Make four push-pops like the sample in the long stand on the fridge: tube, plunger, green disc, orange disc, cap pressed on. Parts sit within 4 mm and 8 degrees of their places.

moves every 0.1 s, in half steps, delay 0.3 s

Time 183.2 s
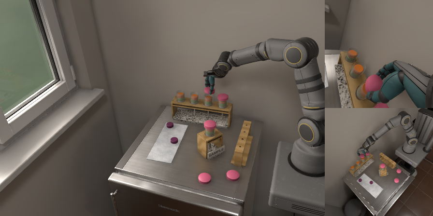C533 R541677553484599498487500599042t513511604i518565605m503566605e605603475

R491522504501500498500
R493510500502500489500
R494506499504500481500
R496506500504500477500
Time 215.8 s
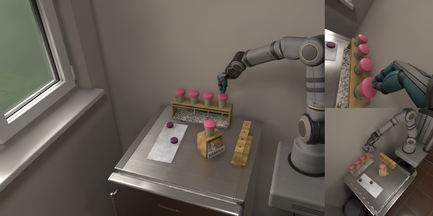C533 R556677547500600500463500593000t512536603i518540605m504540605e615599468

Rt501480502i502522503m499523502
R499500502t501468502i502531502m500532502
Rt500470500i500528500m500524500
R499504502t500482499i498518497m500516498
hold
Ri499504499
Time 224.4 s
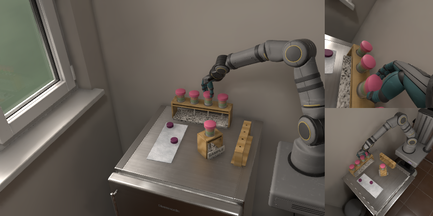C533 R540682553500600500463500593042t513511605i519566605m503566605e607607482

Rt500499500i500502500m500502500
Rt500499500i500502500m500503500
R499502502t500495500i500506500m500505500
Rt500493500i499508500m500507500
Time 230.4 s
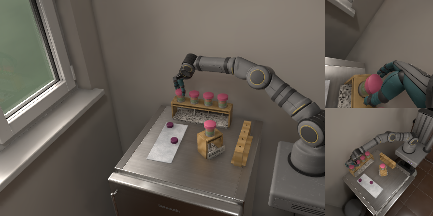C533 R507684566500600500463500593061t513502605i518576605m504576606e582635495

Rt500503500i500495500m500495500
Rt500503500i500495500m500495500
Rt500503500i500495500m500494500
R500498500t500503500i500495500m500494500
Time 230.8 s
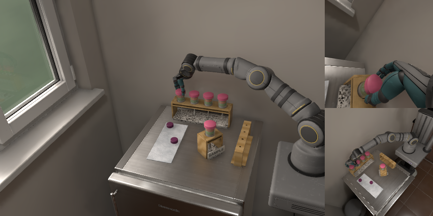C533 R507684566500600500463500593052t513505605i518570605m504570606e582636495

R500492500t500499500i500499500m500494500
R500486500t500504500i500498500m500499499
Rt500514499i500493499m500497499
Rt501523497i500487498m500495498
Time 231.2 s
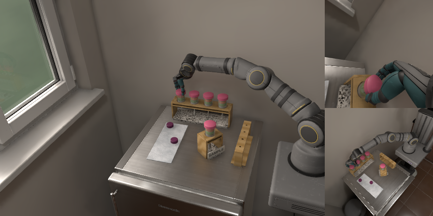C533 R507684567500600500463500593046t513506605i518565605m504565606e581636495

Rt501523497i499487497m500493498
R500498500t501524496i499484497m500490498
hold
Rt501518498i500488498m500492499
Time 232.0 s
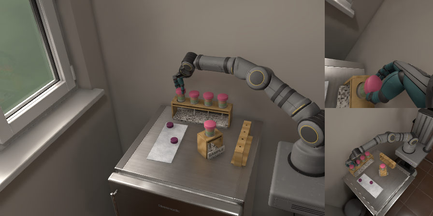C533 R507682566500600500463500593042t513509605i518563606m503564606e581636495

Rt500499500i500503500m500503500
R502500501t500495500i500507500m500507500
Rt500493500i500510500m500509500
R502496501t500495500
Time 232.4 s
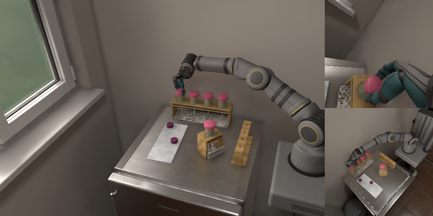C533 R507684566500600500463500593047t513506605i518566605m503567606e581636495

R504476498t500499500
R510450492t500502500
R534430474
R562422453e581392476
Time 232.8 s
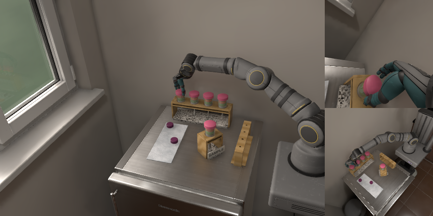C533 R507684567500600500463500593062t513500605i518575606m503575606e581635495

R590426435
R602428430
R598426440
R588422461
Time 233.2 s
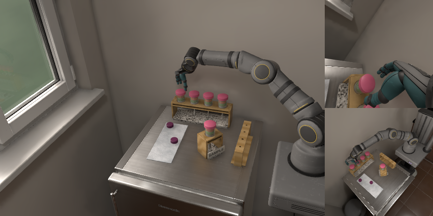C533 R514673562500600500463500593061t513502605i518576605m503576606e592620491

R553430497
R516446528
R496470535
hold
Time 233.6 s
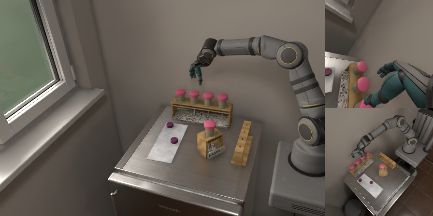C533 R530660552500600501463499593061t513502605i518576605m503576606e605606481

hold
hold
hold
hold
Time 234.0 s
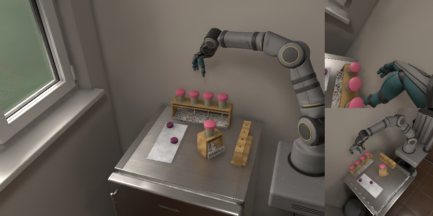C533 R530655557500600500463500593061t513502605i518576605m503576606e604609484

hold
hold
hold
hold
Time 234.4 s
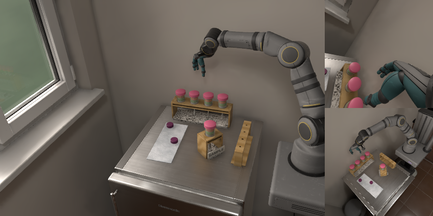C533 R530655557500600500463500593061t513502605i518576605m503576606e604609484

hold
hold
hold
hold
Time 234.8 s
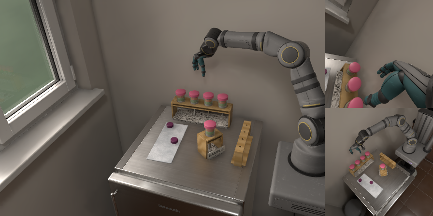C533 R530655557500600500463500593061t513502605i518576605m503576606e604609484

done
